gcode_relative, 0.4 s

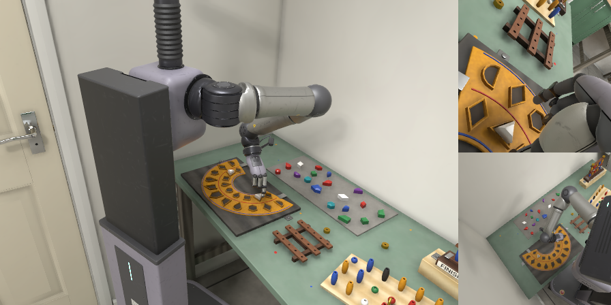R 293 -143 825, 1 -1 -100, -61 -79 0, 48, tips 12 -3 105, 13 79 106, 5 37 63, -9 34 56. Base. Camera -570 -684 1527, 69 54 -49, 62 -78 1

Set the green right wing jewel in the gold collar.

G91 G1 X24.2 Y-73.5 Z0.4 A0.0 B0.0 C-16.7 S23.8
M100 (thumb) 0.0 6.9 0.1
M100 (index) 0.0 -7.2 0.1
